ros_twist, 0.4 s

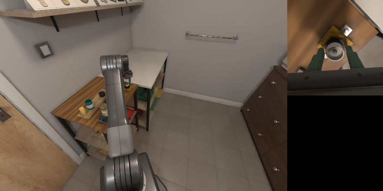R 761 -144 55, -1 0 -100, 11 -99 0, 47. Base. Camera -87 -27 648, 72 -24 -66, -31 -95 0

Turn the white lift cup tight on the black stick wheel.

twist: {linear: {x: 0.000, y: 0.000, z: 0.000}, angular: {x: 0.00, y: -0.01, z: 0.24}}
gripper: {position: 0.048}
cmd_vel: {linear: {x: 0.000, y: 0.000}, angular: {z: 0.000}}
